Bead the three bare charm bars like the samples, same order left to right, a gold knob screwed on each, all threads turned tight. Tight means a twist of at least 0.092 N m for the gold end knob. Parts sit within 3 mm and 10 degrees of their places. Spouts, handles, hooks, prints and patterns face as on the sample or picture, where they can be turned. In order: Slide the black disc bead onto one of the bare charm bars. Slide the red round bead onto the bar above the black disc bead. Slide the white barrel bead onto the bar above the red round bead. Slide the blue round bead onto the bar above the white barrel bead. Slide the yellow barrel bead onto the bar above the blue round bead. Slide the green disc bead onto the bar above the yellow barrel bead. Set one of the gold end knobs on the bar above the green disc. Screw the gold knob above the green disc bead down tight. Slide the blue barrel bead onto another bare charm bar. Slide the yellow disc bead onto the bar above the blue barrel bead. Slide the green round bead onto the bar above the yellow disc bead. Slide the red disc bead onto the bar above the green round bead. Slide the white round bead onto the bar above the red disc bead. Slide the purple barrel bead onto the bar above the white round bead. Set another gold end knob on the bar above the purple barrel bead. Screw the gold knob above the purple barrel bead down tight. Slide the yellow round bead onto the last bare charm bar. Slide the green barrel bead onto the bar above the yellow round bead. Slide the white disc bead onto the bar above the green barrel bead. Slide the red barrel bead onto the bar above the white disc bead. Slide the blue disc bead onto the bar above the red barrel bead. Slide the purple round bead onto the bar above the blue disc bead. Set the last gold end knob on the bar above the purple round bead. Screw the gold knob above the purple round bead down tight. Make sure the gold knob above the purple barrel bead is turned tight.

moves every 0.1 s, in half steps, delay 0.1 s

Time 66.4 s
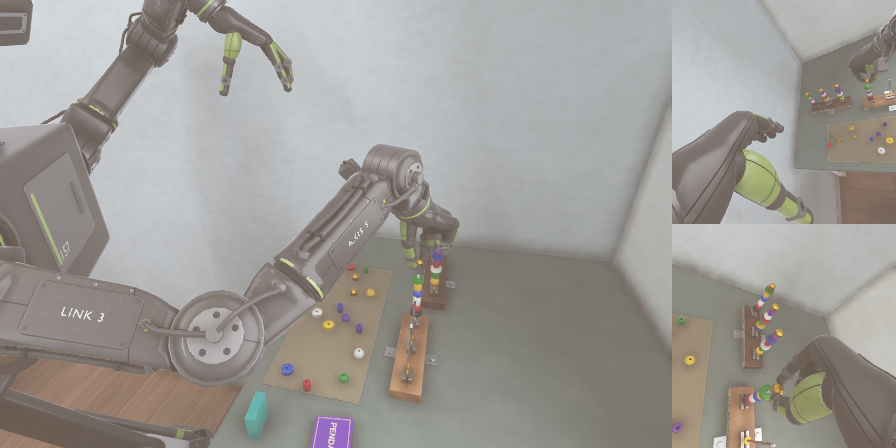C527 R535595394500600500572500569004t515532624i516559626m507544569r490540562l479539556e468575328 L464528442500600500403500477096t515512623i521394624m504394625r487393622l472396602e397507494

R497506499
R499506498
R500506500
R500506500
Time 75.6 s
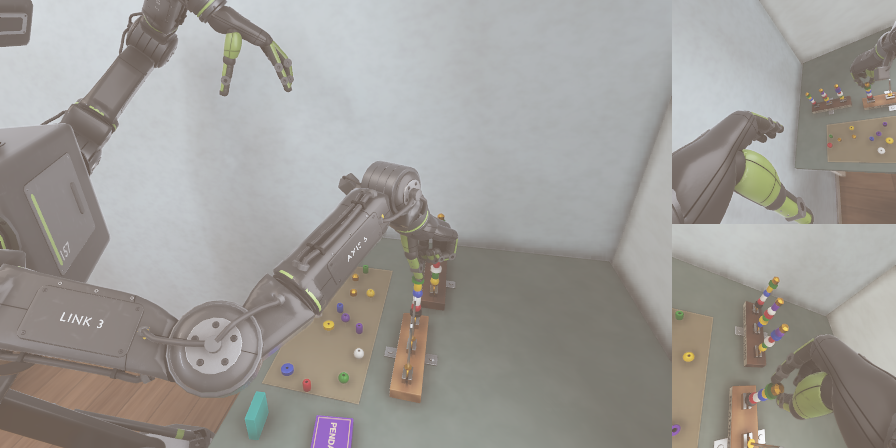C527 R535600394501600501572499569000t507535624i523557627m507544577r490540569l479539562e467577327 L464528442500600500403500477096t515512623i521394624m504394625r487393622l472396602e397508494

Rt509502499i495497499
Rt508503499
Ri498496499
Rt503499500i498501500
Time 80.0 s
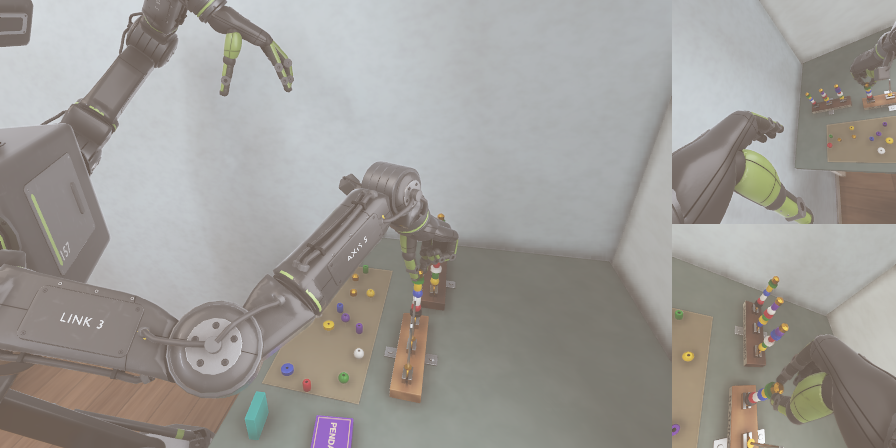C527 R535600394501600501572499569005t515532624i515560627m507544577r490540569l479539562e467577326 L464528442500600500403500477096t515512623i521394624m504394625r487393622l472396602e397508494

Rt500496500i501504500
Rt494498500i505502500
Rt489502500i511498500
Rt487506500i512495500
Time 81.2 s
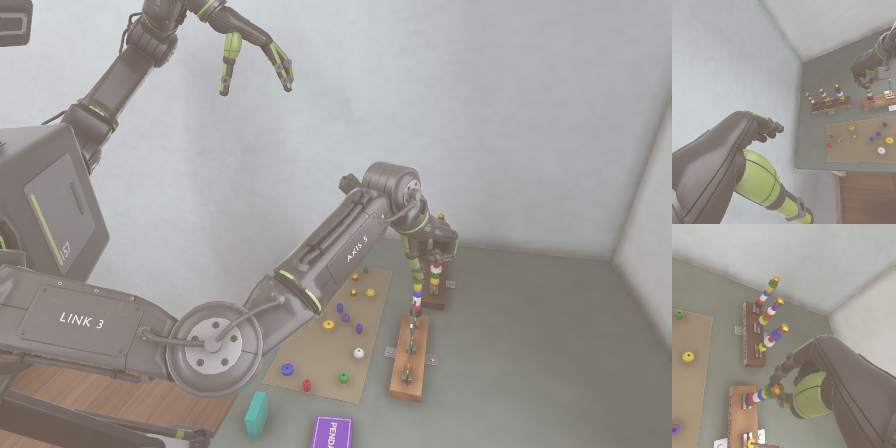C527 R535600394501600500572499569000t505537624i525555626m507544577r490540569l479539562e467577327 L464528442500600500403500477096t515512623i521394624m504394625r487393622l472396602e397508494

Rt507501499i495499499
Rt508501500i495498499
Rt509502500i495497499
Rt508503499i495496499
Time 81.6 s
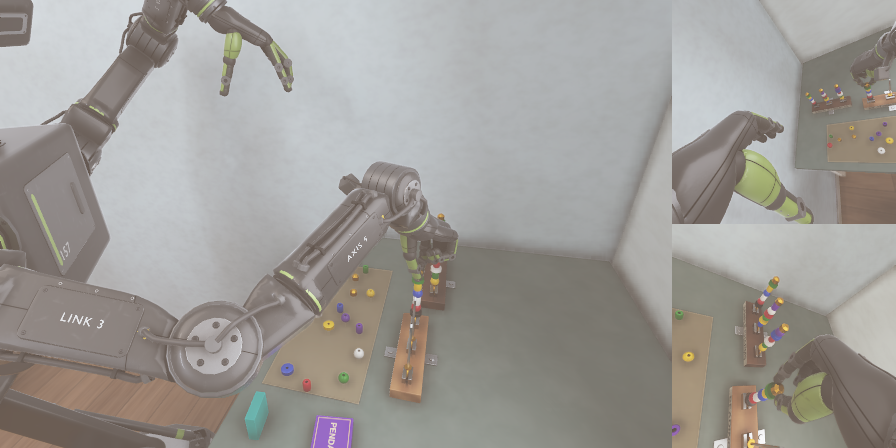C527 R535600394501600501572499569004t511533624i519559627m507544577r490540569l479539562e467577327 L464528442500600500403500477096t515512623i521394624m504394625r487393622l472396602e397508494

R497498499t507504499i497496499
Rt504499500i499501500
Rt502496500i499504500
Rt501496500i500504500
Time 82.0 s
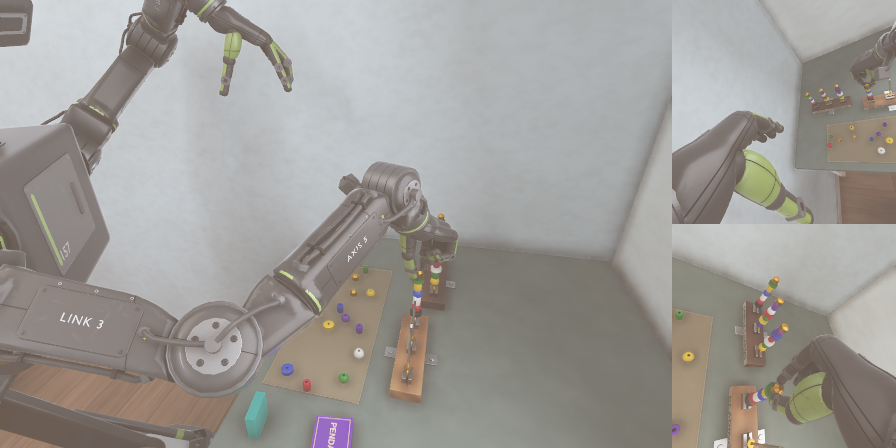C527 R535600394501600501572499569007t516531625i515561627m507544577r490540569l479539562e467577326 L464528442500600500403500477096t515512623i521394624m504394625r487393622l472396602e397508494

Rt496497500i503503500
Rt491500500i509500500
Rt487504500i512496500
Rt489506499i511494499
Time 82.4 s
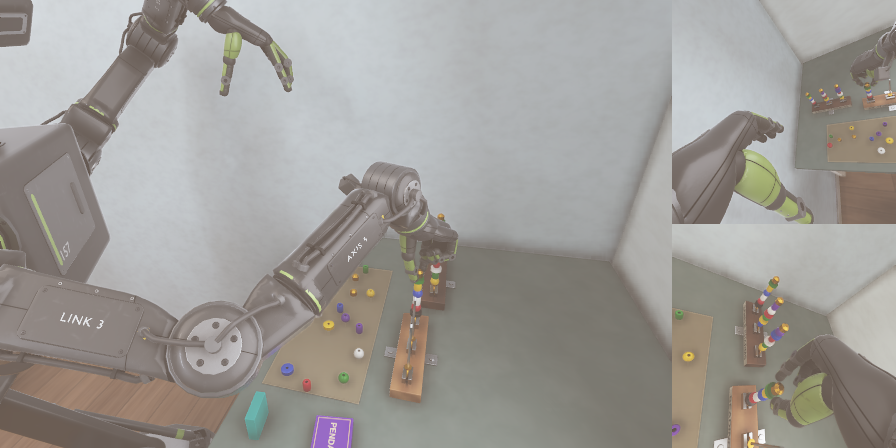C527 R535601394501600500572499569009t508529625i524562627m507544577r490540569l479539562e467577326 L464528442500600500403500477096t515512623i521394624m504394625r487393622l472396602e397508494

Rt495507499i505494499
Rt501507500i499494499
Rt505507500i496493499
Rt506504500i496495499
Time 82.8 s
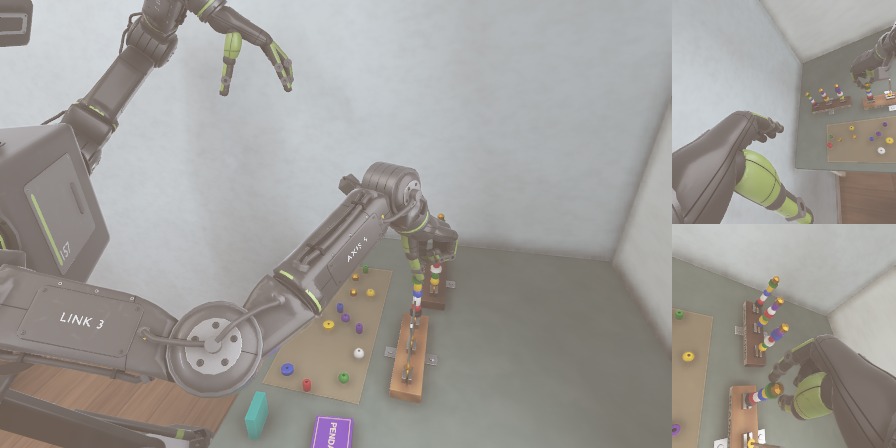C527 R535601394501600500572499569000t504537624i527555626m507544577r490540569l479539562e467577326 L464528442500600500403500477096t515512623i521394624m504394625r487393622l472396602e397508494

Ri497497500
Ri497498499
Rt505501500i496498499
Rt507501499i495499498
Rt508501499i495499499
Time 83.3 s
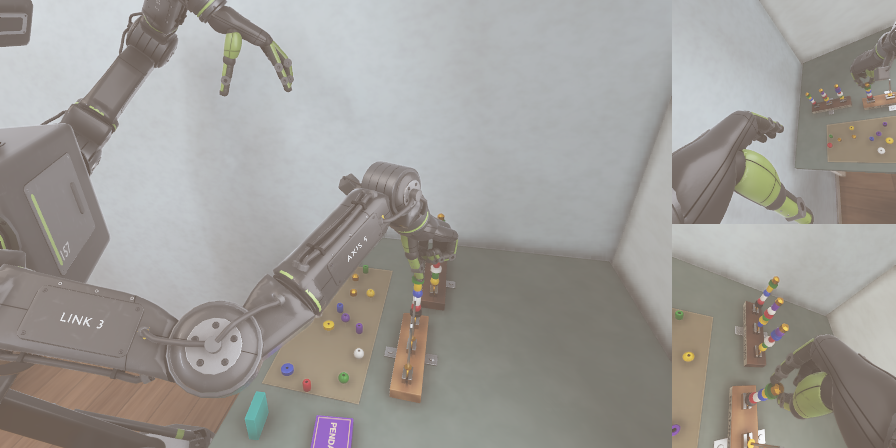C527 R535600394501600501572499569000t506536624i524556626m507544577r490540569l479539562e467577327 L464528442500600500403500477096t515512623i521394624m504394625r487393622l472396602e397508494

Rt509502499i495498499
Rt508503499i495497499
Rt508503499
Rt505499500i498500500
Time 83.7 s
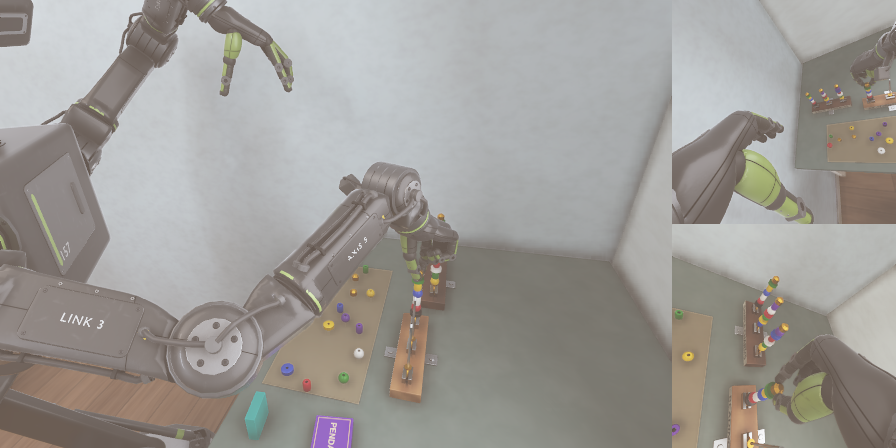C527 R536601394501600500572499569004t512533624i517559626m507544577r490540569l479539562e467577326 L464528442500600500403500477096t515512623i521394624m504394625r487393622l472396602e397508494

Rt503497500i499503500
Rt502495500i500504500
Rt499496500i502504500
Rt493499500i506501500
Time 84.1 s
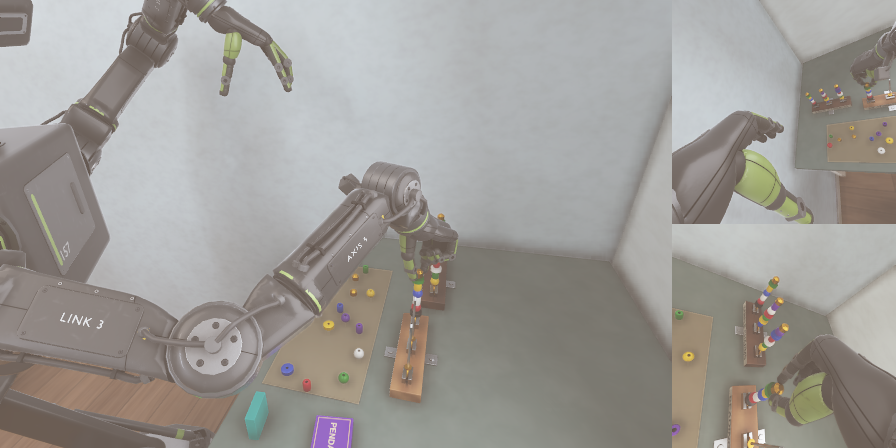C527 R535600394501600501572499569010t516529624i515563626m507544577r490540569l479539562e467577326 L464528442500600500403500477096t515512623i521394624m504394625r487393622l472396602e397508494

Rt488503500i511497500
Rt487506500i511494500
Rt492507500i507494500
Rt499507499i501494499
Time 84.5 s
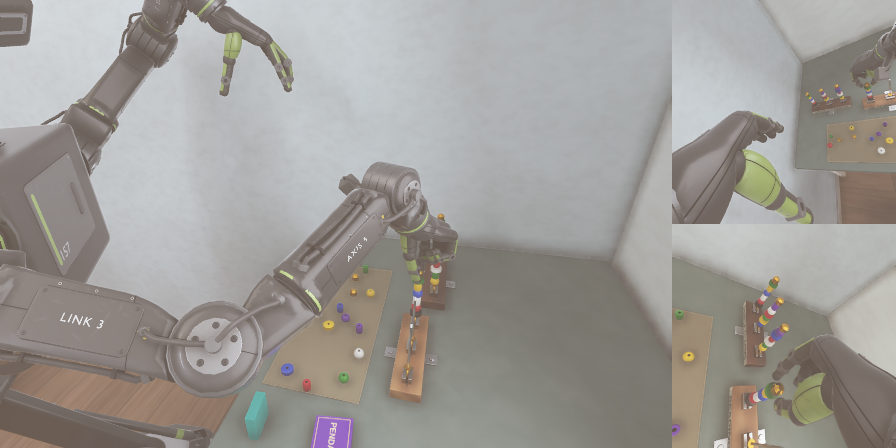C527 R535601394501600500572499569005t503532624i528560627m507544577r490540569l479539562e467577327 L464528442500600500403500477096t515512623i521394624m504394625r487393622l472396602e397508494

Rt504507500i497494499
Rt506506500i496494499
Rt505503500i497497499
Rt505502499i497498499
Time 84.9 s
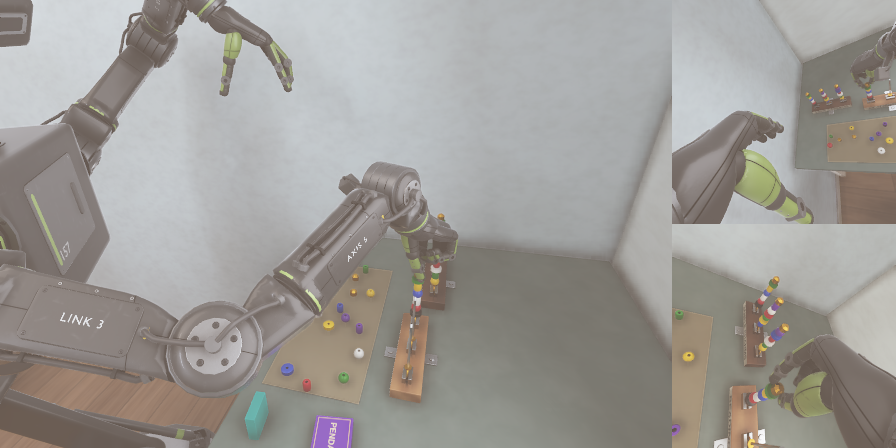C527 R535600394501600501572499569000t505538624i526555626m507544577r490540569l479539562e467577326 L464528442500600500403500477096t515512623i521394624m504394625r487393622l472396602e397508494

Rt506501499i497498499
Rt506501499i496498499
Rt507501500i495498499
Rt508502499i495498498
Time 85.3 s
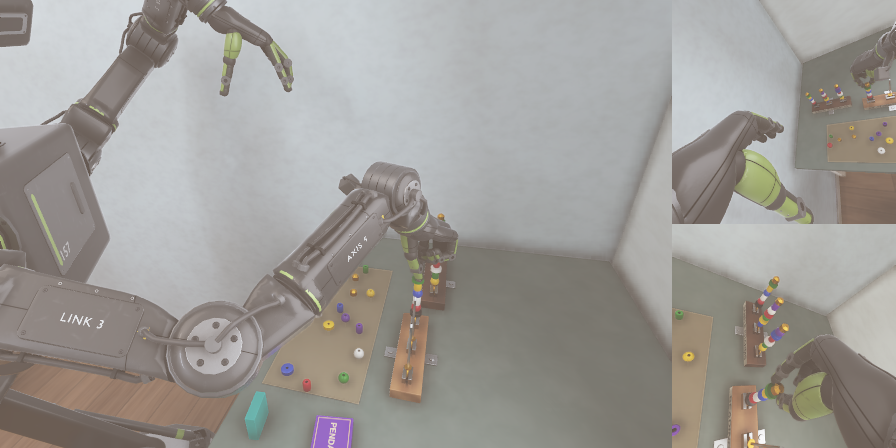C527 R535601394501600501572499569001t507535624i523557626m507544577r490540569l479539562e467577327 L464528442500600500403500477096t515512623i521394624m504394625r487393622l472396602e397508494

Rt508503499i495497499
Rt508504499
Ri498496499
Rt504498500i499501500
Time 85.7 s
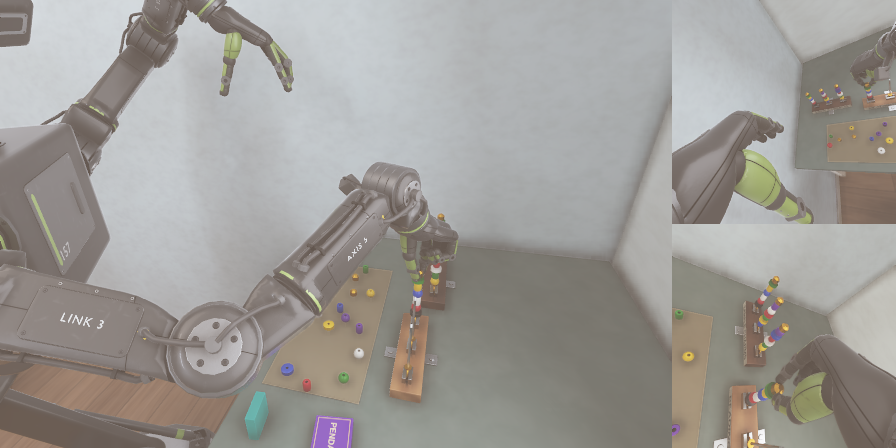C527 R535601394501600500572499569004t514533624i517559627m507544577r490540569l479539562e467577326 L464528442500600500403500477096t515512623i521394624m504394625r487393622l472396602e397508494

Rt503495500i499504500
Rt501495500
Rt495497500i504503500
Rt489501500i509499500
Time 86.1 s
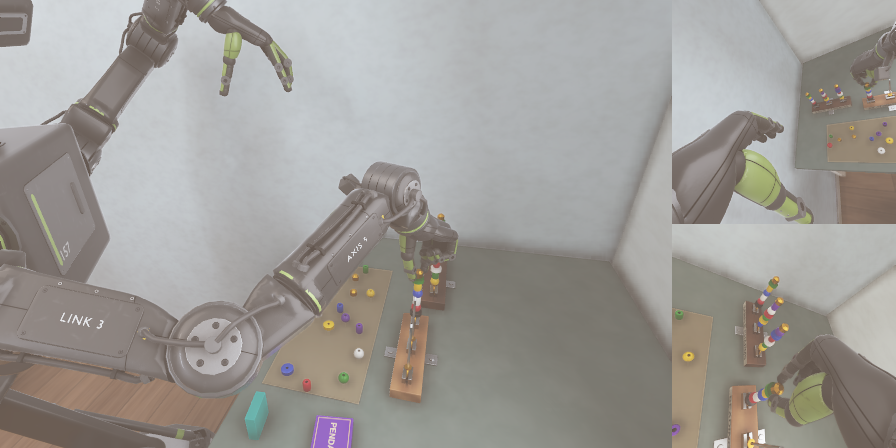C527 R535600394501600501572499569011t516528624i516563627m507544577r490540569l479539562e467577326 L464528442500600500403500477096t515512623i521394624m504394625r487393622l472396602e397508494

Rt487506500i512495500
Rt490508499i509493499
Rt497507499i504494499
Rt502506500i498494499
